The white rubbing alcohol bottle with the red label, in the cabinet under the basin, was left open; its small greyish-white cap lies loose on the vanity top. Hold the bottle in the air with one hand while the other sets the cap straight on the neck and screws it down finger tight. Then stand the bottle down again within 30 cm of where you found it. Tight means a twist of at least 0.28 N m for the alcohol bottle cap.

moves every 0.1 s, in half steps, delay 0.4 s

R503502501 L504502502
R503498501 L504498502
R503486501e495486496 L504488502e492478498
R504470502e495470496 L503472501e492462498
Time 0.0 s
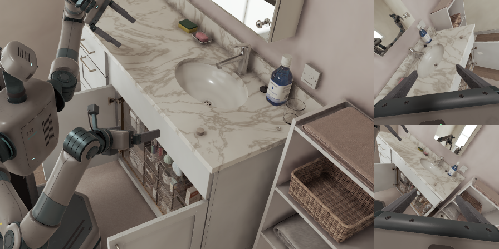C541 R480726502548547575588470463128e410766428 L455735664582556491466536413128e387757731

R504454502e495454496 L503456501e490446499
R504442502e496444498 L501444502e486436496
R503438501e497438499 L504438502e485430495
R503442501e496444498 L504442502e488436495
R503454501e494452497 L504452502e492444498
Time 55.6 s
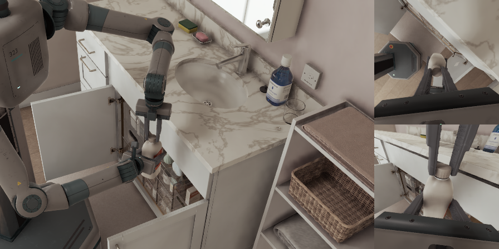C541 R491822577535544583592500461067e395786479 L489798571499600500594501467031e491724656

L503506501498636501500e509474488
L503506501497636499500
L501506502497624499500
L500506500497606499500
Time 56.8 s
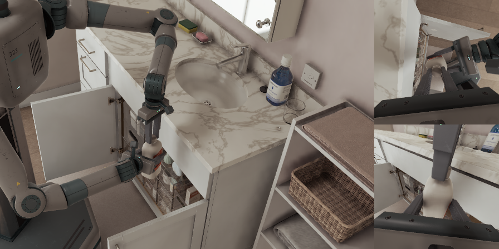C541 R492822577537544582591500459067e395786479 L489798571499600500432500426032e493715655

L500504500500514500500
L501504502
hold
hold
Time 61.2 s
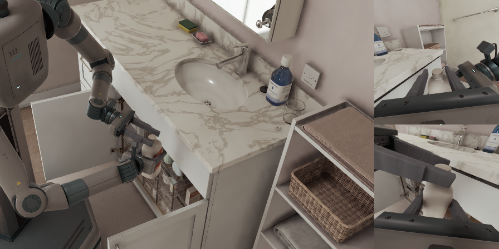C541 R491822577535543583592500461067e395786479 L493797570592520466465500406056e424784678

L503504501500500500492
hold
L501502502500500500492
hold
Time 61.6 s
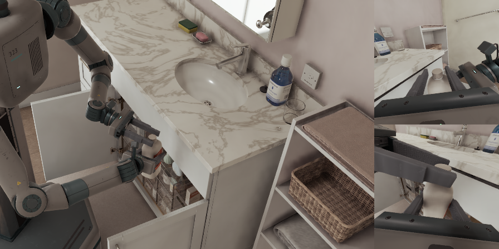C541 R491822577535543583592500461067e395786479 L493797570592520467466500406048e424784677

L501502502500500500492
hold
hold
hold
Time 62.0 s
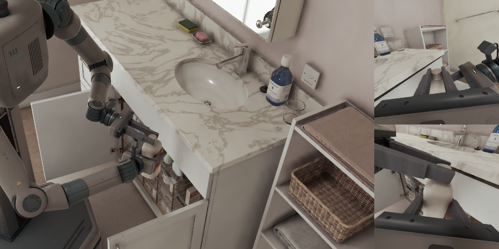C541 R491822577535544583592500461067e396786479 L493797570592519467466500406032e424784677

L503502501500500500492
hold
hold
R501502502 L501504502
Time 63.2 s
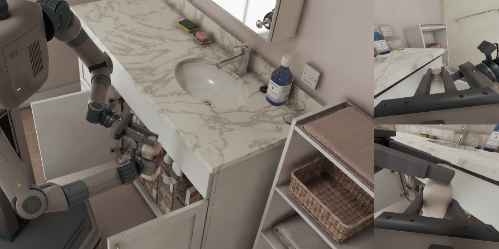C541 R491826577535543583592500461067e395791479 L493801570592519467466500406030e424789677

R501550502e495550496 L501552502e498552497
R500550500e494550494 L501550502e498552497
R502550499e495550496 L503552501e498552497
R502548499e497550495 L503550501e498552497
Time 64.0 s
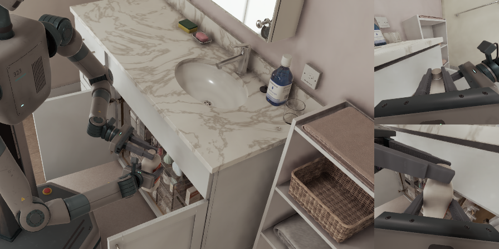C541 R491845577535544583592500461067e395809480 L493820570592519467466500406030e423807677

R502550499e495550496 L503552501e498552497
R502548499e497550495 L501548502e498552497
R501550502e495550496 L501552502e498552497
R501548502e497550495 L501550502e499552498
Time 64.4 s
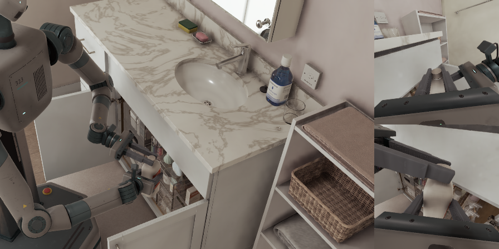C541 R491854577535543583592500461067e395817480 L493829570592519467466500406030e423816677

R502550499e497550495 L501552502e499552498
R502550499e497550495 L503552501e498552497
R502550499e496550498 L503552501e498552497
R503548501e496550498 L501550502e498552497
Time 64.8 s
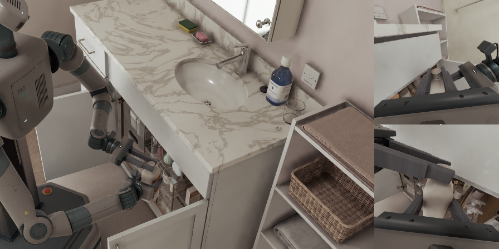C541 R491862577535544583592500461067e395826480 L493838570592519467466500406030e423825677

R501542502e497550495 L501544502e501552497
R500532500e497544490 L501534502e502546499
R502520499e498528492 L501522502e501532497
hold
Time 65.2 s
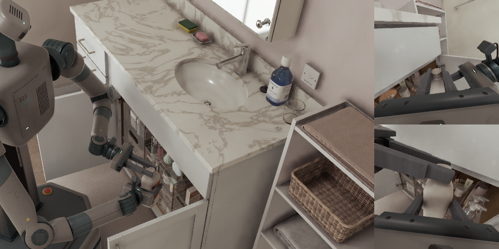C541 R491871577535544583592500461067e395835480 L493847570592519467466500406030e423834677

hold
hold
R502502499501500502533
hold
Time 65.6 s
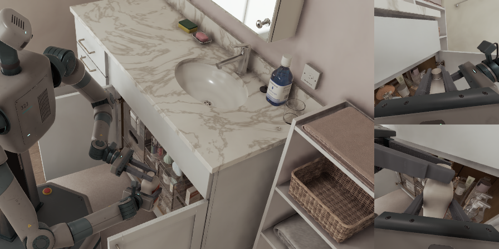C541 R491876577535544583592500461067e395841479 L493852570592519467466500406030e424839677

hold
hold
R500504500
R495498491
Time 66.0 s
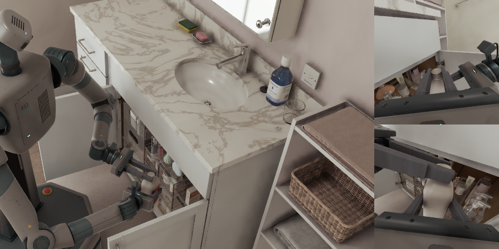C541 R492876577535544583592500461088e395841479 L493852570592520467466500406030e424839677

R490490478
R479476452
R470464427
R457460414
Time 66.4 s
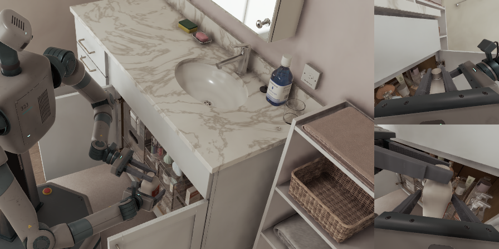C541 R491876577535543583592500461100e395841479 L493852570592520467466500406030e424839677

R445462416 L504500500
R425478442498500501500 L512500497499494498500
R404496470497500502500 L526500497499484498500
R387512496495502503500 L538498494498474497500
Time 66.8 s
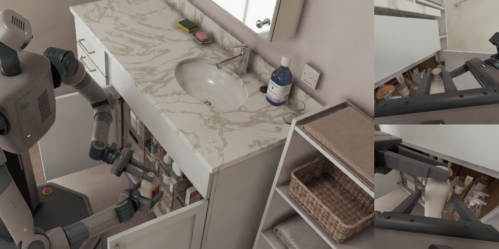C541 R487871567535544583592500461100e389838468 L493852570592519467466500406030e424839677

R379520507495502503500 L549498493497464495500
R375524512495502503500 L549496493498460492500
R375526515495500503500 L544496496499458491500
R373528516495500503500 L534496499499458491500
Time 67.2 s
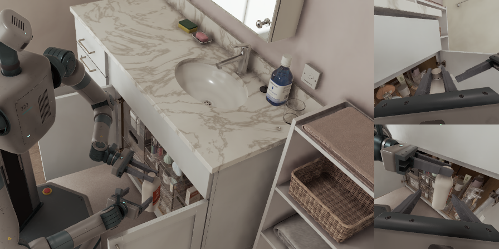C541 R473868557536545582592500460100e376837457 L495852570594519472471500404030e423843672

R373526516496500505500 L527496503499456491500
R373526516496502505500 L521494504500456493500
R375526515495502503500 L516494504500458493500
R375526515495502503500 L514492504500458493500
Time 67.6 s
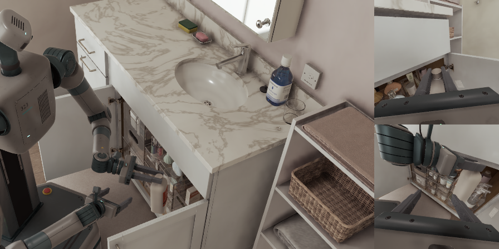C541 R451872559536549579591500459100e358839454 L503851568599514495495500400030e421850653

R375526515495502503500 L513492502502458492500e506504395
R379524514495500503500 L512488500503458494500e509500391
R390522513495500503500 L511486498501458495500e500496392
R415518510 L508488498502466496500e490496402
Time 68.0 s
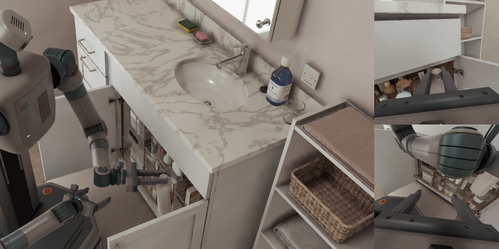C541 R428876561536552577591500457100e338839455 L507850569597509521521500402030e420854634

R442512508 L506492499501474497500e486496423
R471508505499500503500 L504496500502486499500
hold
hold
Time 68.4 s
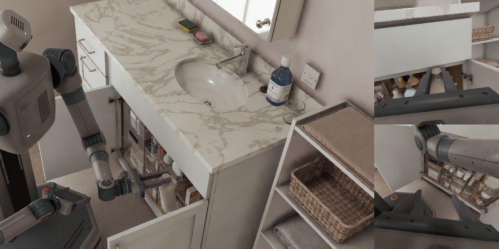C541 R407880563536555575590500457100e320836456 L509847569589504545545500411030e420854616

hold
L505508509502500496500e486504496
L513518518505500493500e477506500
L523534535507498489500e483506514
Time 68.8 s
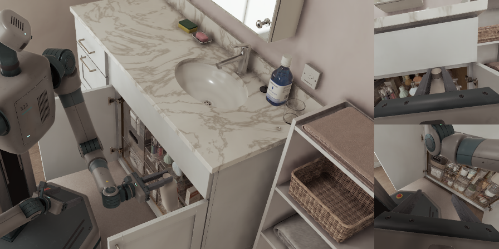C541 R402881564536556575590501457100e317836456 L509846569585504553553500415030e419853611

L531544547510500485500
L538548554509500483500
L540550558510500485500
L545546557508500486500
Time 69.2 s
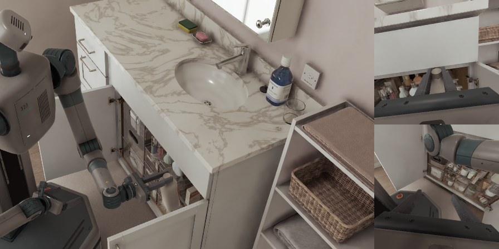C541 R402881564536556575590501457100e317836456 L510848571585501553553500415030e417854611

L548544560507500489500
L553538560505500493500
L556532560504500495500
L562522559
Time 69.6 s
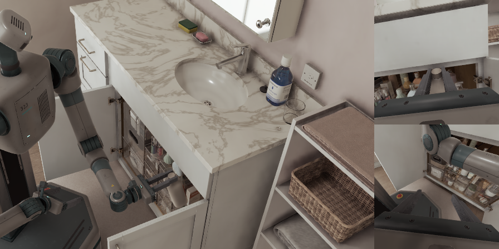C541 R402881564536556575590501457100e317836456 L517856580584489553554500416030e420854618

L566516559
L570506554
L574502552500500500500
L575502549
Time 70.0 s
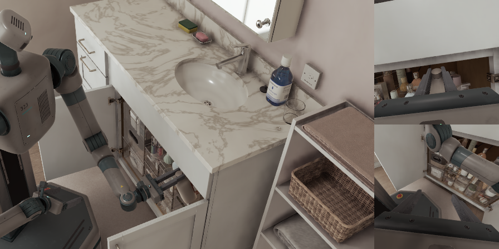C541 R402881564536556575590501457100e317836456 L526863590583484553554500416030e425853624

L575506547
L573518543499498498500
L571530542
L564546539497496502500
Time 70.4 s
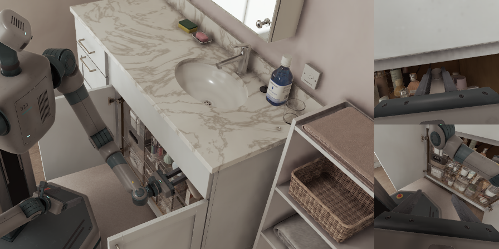C541 R402881564536556575590501457100e317836456 L538864600583484553554500416030e432850627

L556558537495496507500
L546570536493496511500
L539576535489496513500
L536578535488496516500
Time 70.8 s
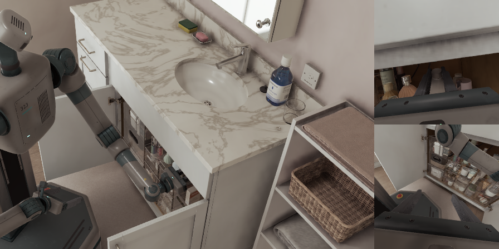C541 R402881564536556575590501457100e317836456 L551867608582483554555499416030e440847625

L533580534486496520500
L531576533487494521500
L528570532485494522500
L527562531485494522500
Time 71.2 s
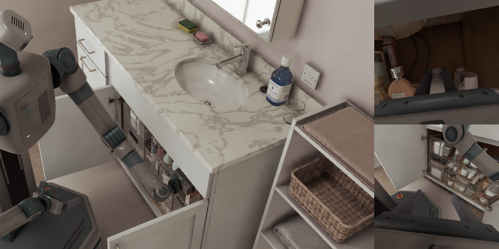C541 R402881564536556575590501457100e317836456 L559879614582491557557499418030e446844620

L526554529486496520500
L523546528487496517500
L521536525490496515500
L516526516
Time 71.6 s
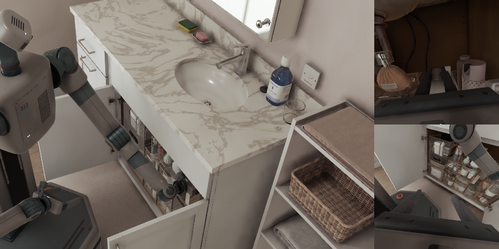C541 R402881564536556575590501457100e317836456 L564892620580507560560499420030e451840616

L509520508497498506500
hold
hold
hold
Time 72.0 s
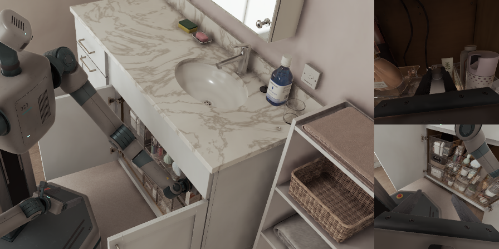C541 R402881564536556575590501457100e317835456 L568899625577519561562500422030e455837614

L501510502498500501524
L498508501
L493504495
L482496485
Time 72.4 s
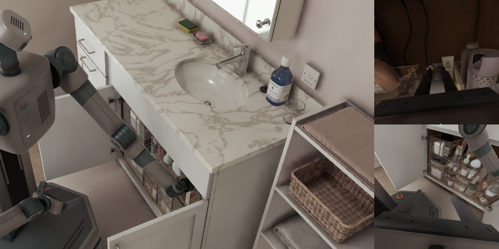C541 R402881564536556575590501457100e317835456 L569899626576520561563501422030e456836613

L462490471
L445486458
L429482444
L419478436
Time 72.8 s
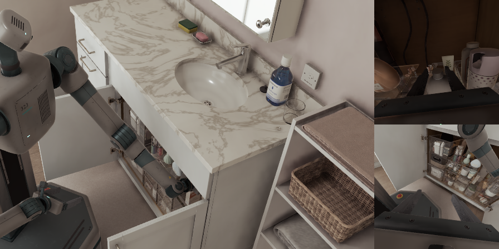C541 R402881564536556575590501457100e317836456 L568899625576521561563500422054e454838615

L412478428
L409476426
L406476425
L406476425
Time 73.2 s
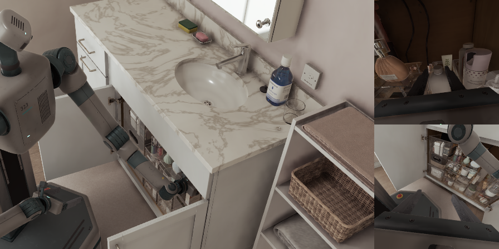C541 R402881564536556575590501457100e317836456 L557896617576522561563500422054e442845619

L407476427
L408476424
L412478431
L420480438
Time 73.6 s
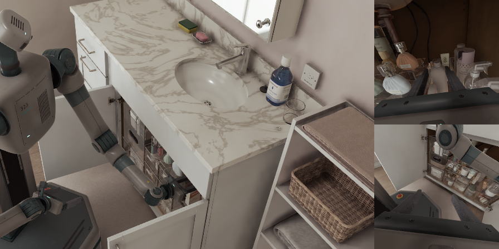C541 R402881564536556575590501457100e317836456 L541892604576522561562500422054e430851617

L440486452
L460492467
L481496483
hold
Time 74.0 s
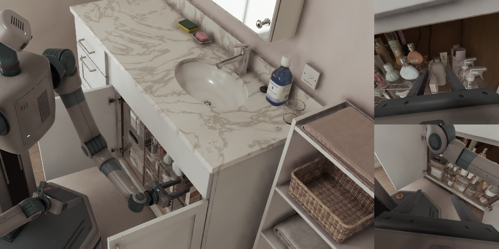C541 R402881564536556575590501457100e317836456 L525887591576522561562500422054e419854612

L500502500
hold
hold
hold
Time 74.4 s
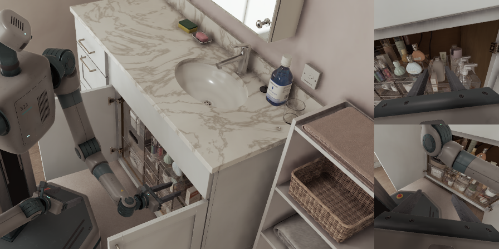C541 R402881564536556575590501457100e317836456 L517885585576521561562500422054e416854610

hold
hold
hold
hold
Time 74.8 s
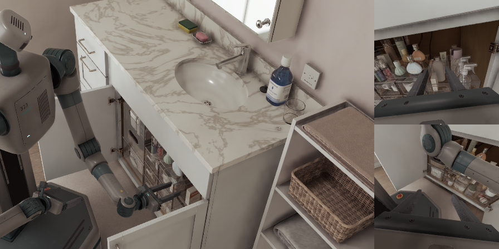C541 R402881564536556575590501457100e317836456 L517885585576521561562500422054e416854610

hold
hold
hold
hold
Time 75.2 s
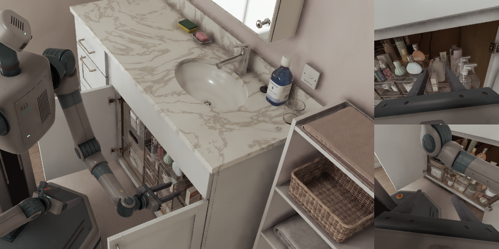C541 R402881564536556575590501457100e317836456 L517885585576521561562500422054e416854610

done
